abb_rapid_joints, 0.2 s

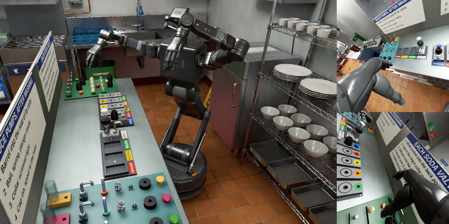R joints 94 106 -69 123 86 -62 11, 365 -464 1127, 23 -10 -97, 97 12 22, 96, tips 15 -12 123, 23 106 124, 6 106 125, -10 40 66, -21 39 60. L joints 129 43 -83 103 92 -97 60, 437 164 1275, 0 0 -100, -100 0 0, 96, tips 15 12 123, 21 -106 124, 4 -106 125, -13 -107 122, -28 -104 102. Torso joints 306. Base. Camera 1510 761 1705, -75 -43 -50, -50 86 2
T_ROB_R: MoveAbsJ [93.6,106.2,-68.9,122.7,86.0,-61.7,11.1], vmax, fine, tool0;
T_ROB_R: g_MoveTo 96.0;
T_ROB_R: Set_thumb [15.1,-12.3,123.0];
T_ROB_R: Set_index [23.3,105.5,124.3];
T_ROB_R: Set_middle [6.2,106.3,125.3];
T_ROB_R: Set_ring [-9.9,39.8,66.3];
T_ROB_R: Set_little [-21.0,39.3,60.0];
T_ROB_L: MoveAbsJ [128.8,42.8,-83.2,102.7,91.6,-96.6,60.0], vmax, fine, tool0;
T_ROB_L: g_MoveTo 96.0;
T_ROB_L: Set_thumb [15.0,12.0,123.1];
T_ROB_L: Set_index [21.1,-105.6,124.2];
T_ROB_L: Set_middle [4.0,-106.2,125.3];
T_ROB_L: Set_ring [-12.5,-106.9,121.5];
T_ROB_L: Set_little [-28.1,-104.4,102.2];
Set_torso [306.3];
Set_base [0.0,0.0,0.0];

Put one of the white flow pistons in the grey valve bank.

T_ROB_R: MoveAbsJ [92.4,106.9,-66.8,122.0,90.0,-69.3,13.5], vmax, fine, tool0;
T_ROB_R: Set_thumb [14.9,-12.0,123.1];
T_ROB_R: Set_index [23.1,105.6,124.3];
T_ROB_R: Set_ring [-10.2,40.1,65.8];
T_ROB_R: Set_little [-20.7,39.3,59.8];
Set_base [-0.2,-0.2,0.0];
